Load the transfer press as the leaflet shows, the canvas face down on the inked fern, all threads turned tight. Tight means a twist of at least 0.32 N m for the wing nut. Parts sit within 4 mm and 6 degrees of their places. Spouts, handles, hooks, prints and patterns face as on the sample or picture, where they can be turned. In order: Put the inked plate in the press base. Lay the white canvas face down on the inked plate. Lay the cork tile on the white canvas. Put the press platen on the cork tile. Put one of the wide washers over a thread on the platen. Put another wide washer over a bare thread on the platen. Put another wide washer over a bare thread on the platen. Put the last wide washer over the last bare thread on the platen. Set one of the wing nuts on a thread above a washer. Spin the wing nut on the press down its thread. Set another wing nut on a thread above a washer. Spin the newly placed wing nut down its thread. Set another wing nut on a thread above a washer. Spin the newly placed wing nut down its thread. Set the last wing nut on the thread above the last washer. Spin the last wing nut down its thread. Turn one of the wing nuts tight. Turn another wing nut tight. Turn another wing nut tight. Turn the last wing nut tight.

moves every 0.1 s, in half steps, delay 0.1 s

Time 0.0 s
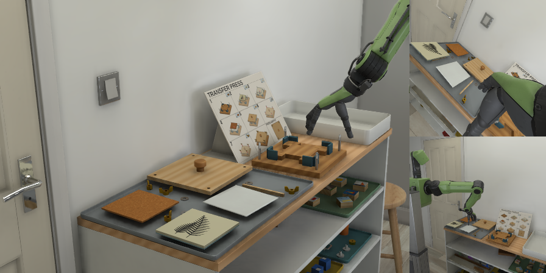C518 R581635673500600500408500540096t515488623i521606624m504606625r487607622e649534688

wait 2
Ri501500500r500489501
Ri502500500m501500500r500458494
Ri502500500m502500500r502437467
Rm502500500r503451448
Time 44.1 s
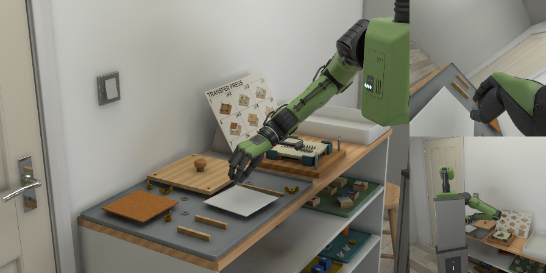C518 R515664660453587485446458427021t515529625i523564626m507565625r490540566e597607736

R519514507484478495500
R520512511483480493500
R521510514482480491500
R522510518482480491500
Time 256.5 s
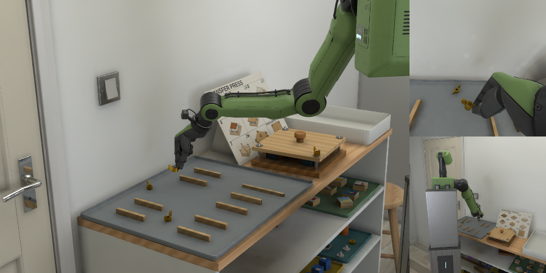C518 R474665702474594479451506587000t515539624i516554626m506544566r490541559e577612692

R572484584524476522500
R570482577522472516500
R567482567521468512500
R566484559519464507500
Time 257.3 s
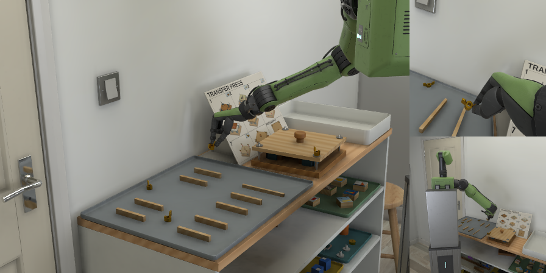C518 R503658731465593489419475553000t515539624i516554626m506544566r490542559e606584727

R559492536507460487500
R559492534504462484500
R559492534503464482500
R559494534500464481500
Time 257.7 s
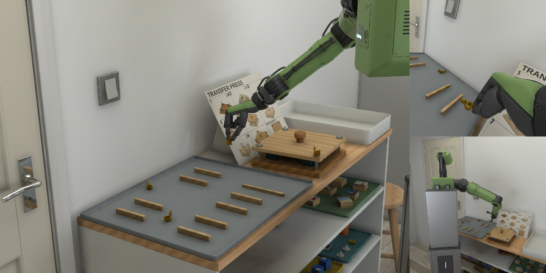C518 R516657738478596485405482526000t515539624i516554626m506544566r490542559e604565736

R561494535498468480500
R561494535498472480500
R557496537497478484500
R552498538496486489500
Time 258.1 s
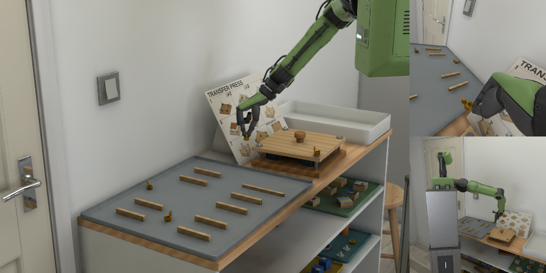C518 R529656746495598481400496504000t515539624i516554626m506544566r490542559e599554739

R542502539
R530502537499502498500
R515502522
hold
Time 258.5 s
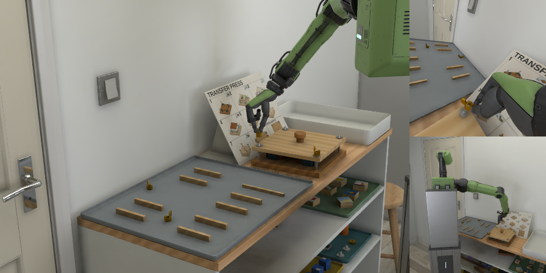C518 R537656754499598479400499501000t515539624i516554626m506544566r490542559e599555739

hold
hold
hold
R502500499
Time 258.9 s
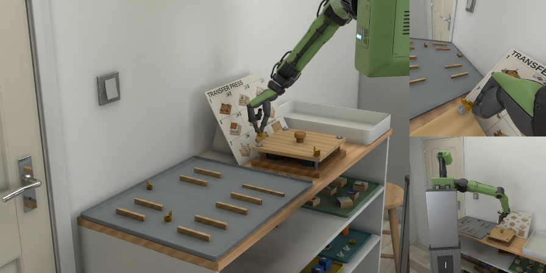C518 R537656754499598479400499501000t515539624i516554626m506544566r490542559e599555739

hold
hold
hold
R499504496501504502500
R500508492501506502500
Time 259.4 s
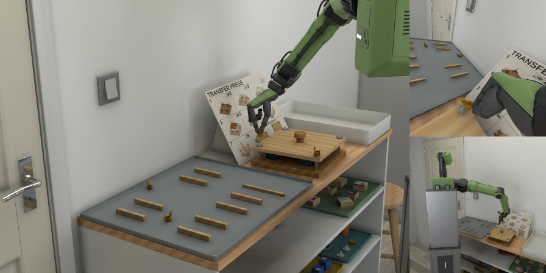C518 R537657754499598479400499502000t515539624i516554626m506544566r490542559e600555739

R501510489501508502500
R501510489501508502500
R500510492500510500500
R500512494500510500500
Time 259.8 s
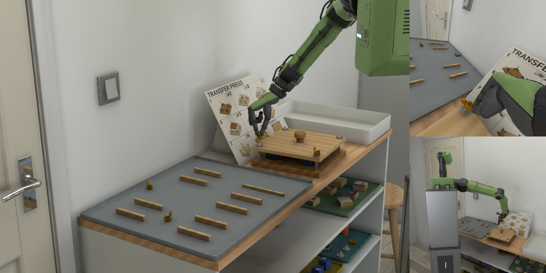C518 R537659752497598480400498508000t515539624i516554626m506544566r490542559e602557738

R501510496500510500500
R501510497500508500500
R500506500500506500500
hold
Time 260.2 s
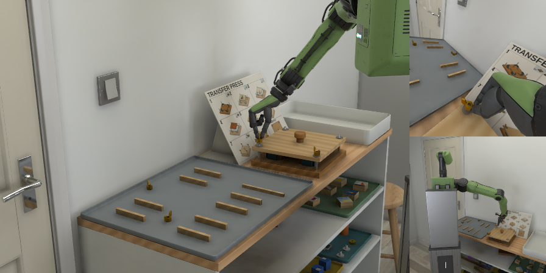C518 R538661751495598480401498515000t515539624i516554626m506544566r490542559e604559738

hold
hold
R500502500500504500500
R500506500500508500500
hold
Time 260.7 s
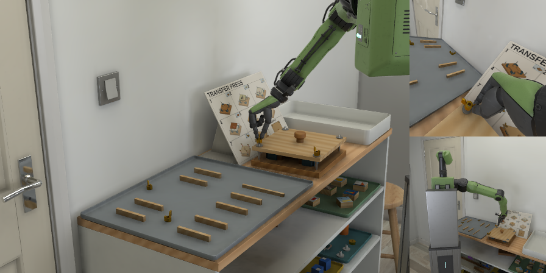C518 R537662752494598480402498518000t515539624i516554626m506544566r490542559e604559737

R501502497
hold
R502502499
R503502501500502500500
R501502502
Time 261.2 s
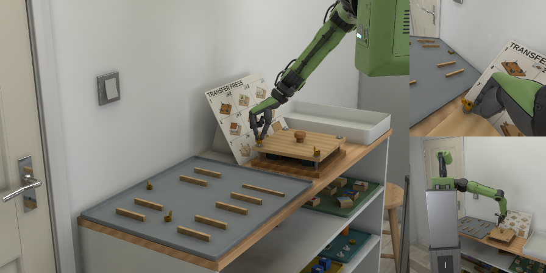C518 R538662752494598480402498519000t515539624i516554626m506544566r490542559e605560737

R498500501500504500500
hold
R497500499
R499502498
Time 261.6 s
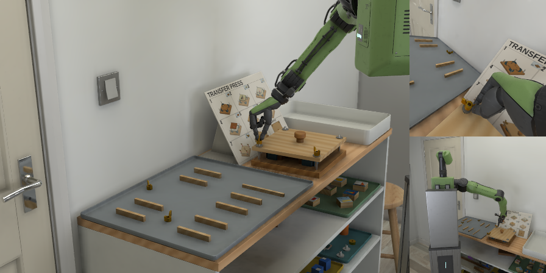C518 R538662752494598480402498521000t515539624i516554626m506544566r490542559e605560737

R501504497500504500500
R502506499500506500500
R502504499500506500500
hold
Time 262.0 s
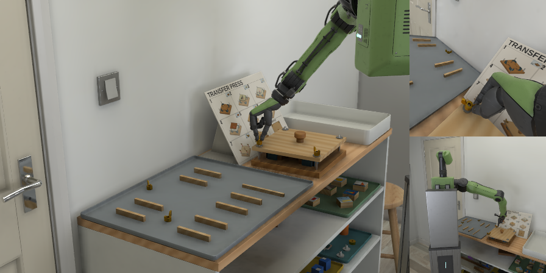C518 R538663752493598481403498523000t515539624i516554626m506544566r490542559e606561737

hold
R502504499t501504499i501494498
Rt500502500i500498500
R504502499500498500500t500499500i500501500
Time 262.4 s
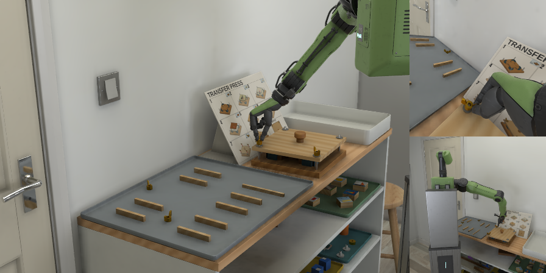C518 R538663751493598481403498524000t515539625i516555626m506544566r490542559e606561737

R504502499502496499500t500498500i500502500
R504502499504492499500t500496500i499503500
R506500500504492499500t500495500i499504500
R506500500504490499500t500489500i499512499m500500502r500499503
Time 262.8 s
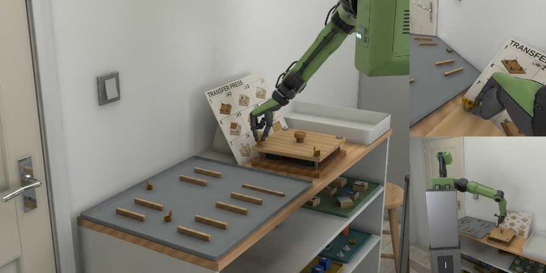C518 R538663751494598482402498520001t515536625i516558627m506544566r490542559e606561737

R508498500504488499500t500482500i499521497m500501504r500499505
R506498498506488498500t500476500i500526498m500501504r500499505
R506498498506488498500t500481500i500518500m500501503r500499504
R506498498506486498500i500508501m500499504
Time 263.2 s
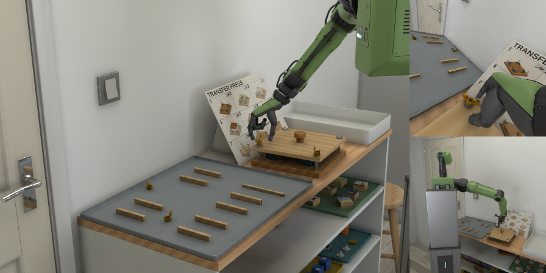C518 R540663751497599486401498511038t515512625i515584625m506545571r490540564e605559737

R508498500506486498500r500500502
R508498500506484498500
R508498498506484498500
R508498498506486498500
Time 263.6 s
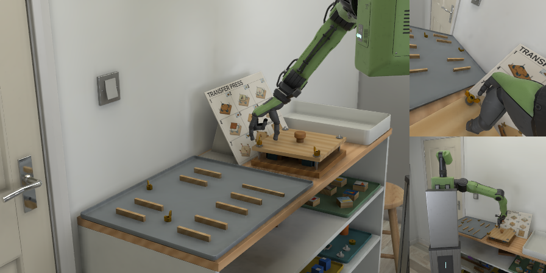C518 R542663751499599490400499500042t515508625i515586625m506544574r490540566e604558738

R508500498506486498500
R506498498504486499500
R506498498504488499500
R504500501502492499500
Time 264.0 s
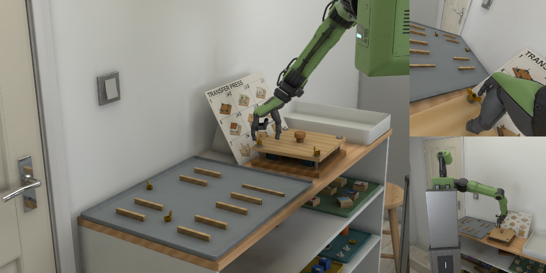C518 R543663751501600493400500490042t515508625i515586625m506544574r490540566e604557738

hold
hold
hold
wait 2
R506496505501498497500
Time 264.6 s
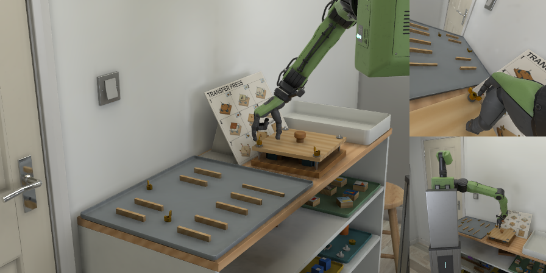C518 R543663751501600493401500489042t515508625i515586625m506544574r490540566e603557738

R512494511502494493500
R518496511502494493500
R519498509500494494500
R522498504498494494500i500498500
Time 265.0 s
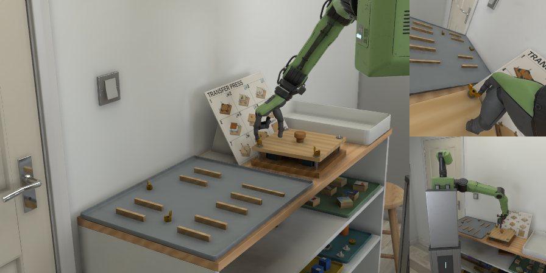C518 R547662753505600494401504485043t515508625i515589625m506544574r490540566e602554739

R520498498496494495500i500496500
R519500492494496495500
R514500485492496496500i500495500
R511500480493496498500i501494500
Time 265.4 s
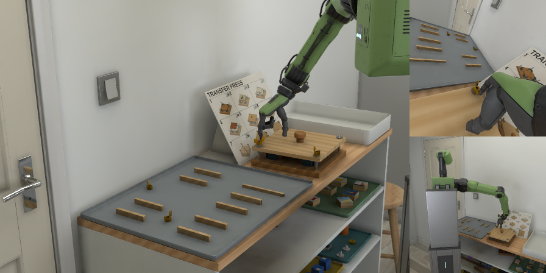C518 R550662752509599491402507481043t515508625i514588625m506544574r490540566e601553739

R505500475494496500500
R498500473494498502500i502495501
R494500473494498502500
R488500476497500503500
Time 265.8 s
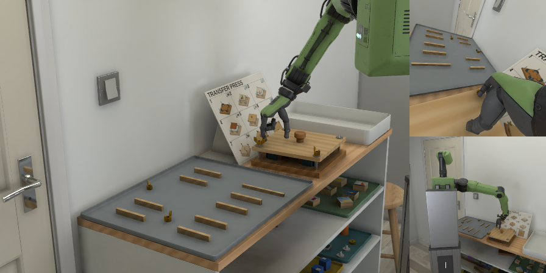C518 R550662747508599487402506479040t515508625i515581626m506544574r490540566e602553739

R481502481497502505500i501501500
R479502486500504506500i500503500
R476502491502506508500i500504500
R478500496502506508500i500506500
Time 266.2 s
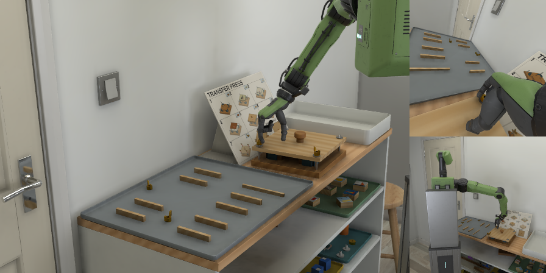C518 R546663744504599487402501482039t515508625i516580626m506544574r490540566e603555739

R480500504504508505500
R485502511505508503500i500506499
R486502517505506503500i499505499
R492500521507506502500i499505499
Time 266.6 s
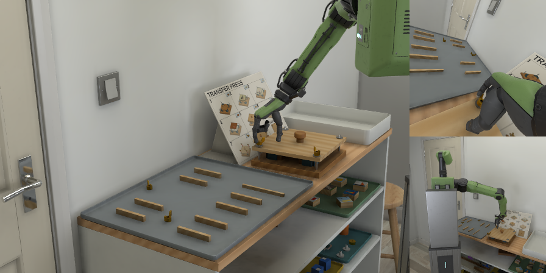C518 R543663746500599489401499487041t515508625i516584625m506544574r490540566e604557738

R497500524506504500500
R505498524506502498500
R509500522505500496500
R515498521505498494500i498501500
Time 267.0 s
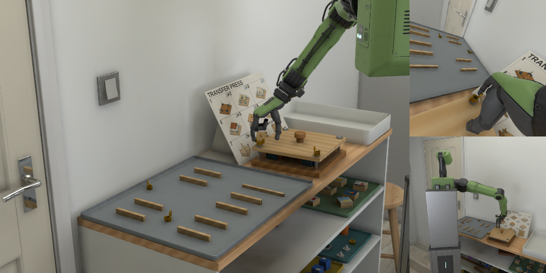C518 R543663751501600494401500489043t515508625i516589625m506544574r490540566e603556738

R518500517502496493500
R519500515500496494500i498498501
R521500508500496494500i499496501
R523498499498494492500i499494501
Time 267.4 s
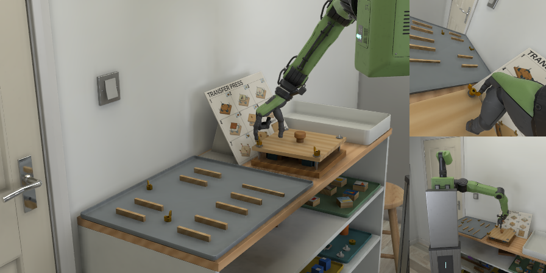C518 R547662754506600495401505485045t515508625i514591625m506544574r490540566e602555739

R521498493494494494500i500493500
R517500486492494496500
R511500482493496498500i501493500
R506500477494496500500
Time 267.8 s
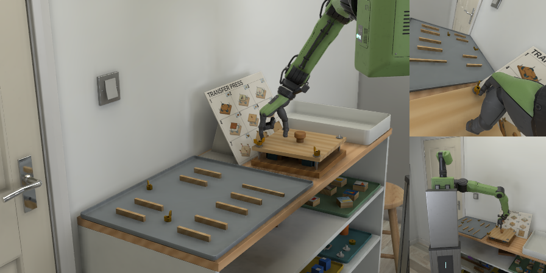C518 R551662751509599490402507481042t515508625i513586625m506544574r490540566e601553739

R502500474494498502500i502495500
R496500474494498502500
R490500476495500504500
R483500478497502505500i501501500
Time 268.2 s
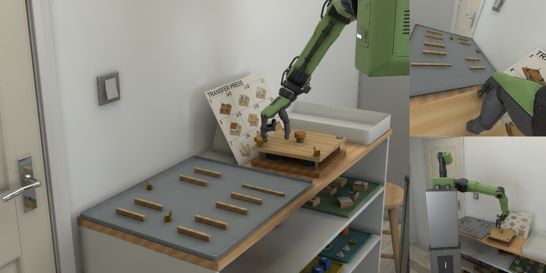C518 R550663747508599487402505480039t515508625i515581625m506544574r490540566e602554739

R480500481500504506500i501503500
R477500488502506506500i501504500
R479500494502506506500i501505500
R480502502504506505500i500506500
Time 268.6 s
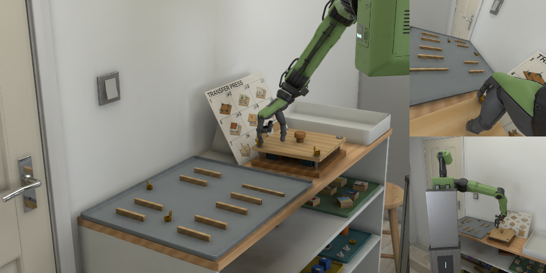C518 R546663744503599487401501484039t515508625i516581625m506544574r490540566e604556738

R481502508504506505500i500506500
R485502513504508505500i499506500
R489502518505506503500i499505500
R496500522506504500500
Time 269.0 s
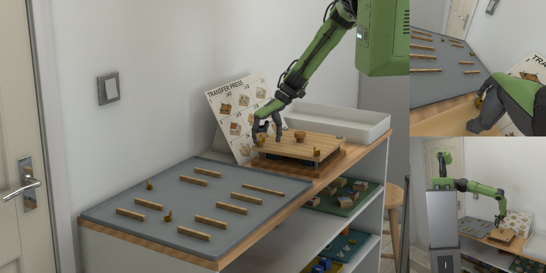C518 R542663747499600490401498489042t515508625i516586625m506544574r490540566e605558738

R501500525506504498500
R506500525505502496500
R510500524505500494500i498502500
R515500521505496494500i498500500
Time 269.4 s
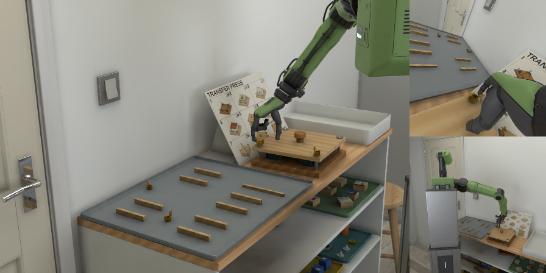C518 R543663751501600494401500490044t515508625i516589625m506544574r490540566e603557738

R519498515502496493500i498498500
R522498510500494494500i499497500
R524498503498494492500i499496500
R522500495496494493500i499495500
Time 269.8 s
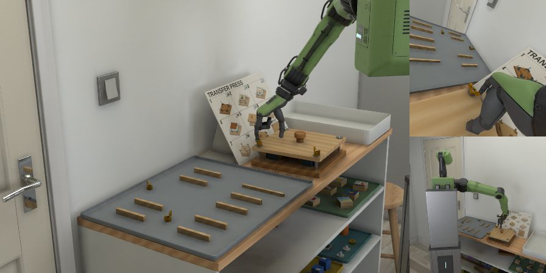C518 R548663754507600494401506485044t515508625i514590625m506544574r490540566e602554739

R518500490494494495500i500494500
R512500484493494498500i501493500
R509500481493496498500
R505500475494496500500i502494501
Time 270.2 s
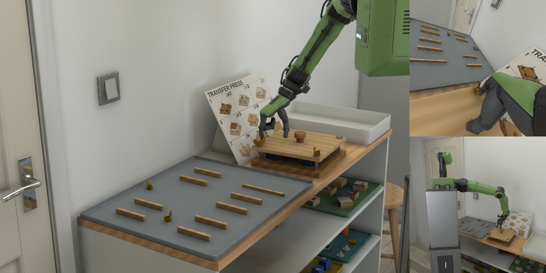C518 R551663751509599490402507482042t515508625i514586625m506544574r490540566e602554739

R499500475494498502500
R492500473495500504500
R486500475497502503500
R483500480497502505500i501502500
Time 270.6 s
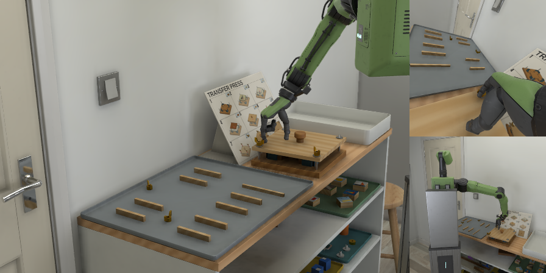C518 R550663746507599487402504482039t515508625i515580626m506544574r490540566e603554739

R479502486500504506500
R479502492502506506500i501504500
R479502498502508506500i500505499
R480502504504508505500i500506499
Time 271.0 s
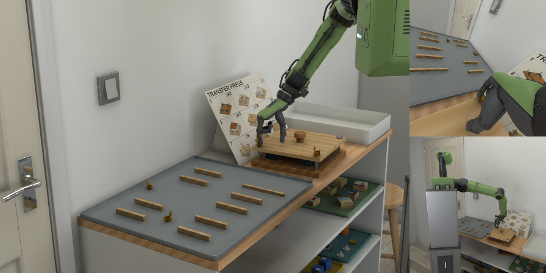C518 R545663744501599487401499487040t515508625i516582625m506544574r490540566e604557738

R482502510504506505500i500506499
R486500517506506505500i499506500
R492500521507506502500
R499500523506504500500i499504500
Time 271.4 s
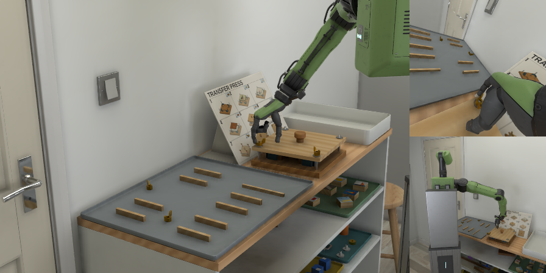C518 R542664747499600491401498490042t515508625i516586625m506544574r490540566e605558738

R503500524506502498500
R510498524505500494500
R513498523504498492500i498501500
R518500517502496493500
